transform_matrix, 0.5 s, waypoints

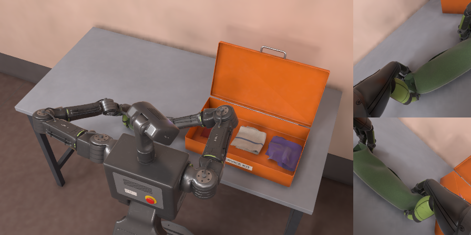R 403 107 15, 0 5 -100, 100 10 0, 39, tips 15 18 125, 20 73 126, 4 71 125, -12 68 122, -28 90 109. L 421 316 15, 0 -7 -100, -99 12 -1, 37, tips 15 -19 125, 21 -67 126, 4 -75 125, -12 -67 122, -27 -91 109. Base. Camera -748 -467 1562, 61 27 -74, 39 -92 -2
right matrix: -0.098 0.995 0.000 0.403 0.994 0.098 0.051 0.107 0.051 0.005 -0.999 0.015; gripper: 0.039; thumb: 0.015 0.018 0.125; index: 0.020 0.073 0.126; middle: 0.004 0.071 0.125; ring: -0.012 0.068 0.122; little: -0.028 0.090 0.109
left matrix: -0.117 -0.993 0.000 0.421 -0.990 0.117 -0.072 0.316 0.072 -0.009 -0.997 0.015; gripper: 0.037; thumb: 0.015 -0.019 0.125; index: 0.021 -0.067 0.126; middle: 0.004 -0.075 0.125; ring: -0.012 -0.067 0.122; little: -0.027 -0.091 0.109
base: 0.000 0.000 0.000

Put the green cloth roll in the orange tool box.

right matrix: -0.099 0.995 -0.001 0.403 0.994 0.099 0.051 0.107 0.051 0.004 -0.999 0.014; gripper: 0.016; thumb: 0.015 0.025 0.125; index: 0.021 0.069 0.125; middle: 0.004 0.062 0.125; ring: -0.012 0.057 0.122; little: -0.028 0.091 0.109
left matrix: -0.116 -0.993 -0.004 0.420 -0.991 0.116 -0.073 0.316 0.073 -0.005 -0.997 0.014; gripper: 0.020; thumb: 0.015 -0.028 0.124; index: 0.021 -0.056 0.125; middle: 0.004 -0.066 0.125; ring: -0.012 -0.058 0.122
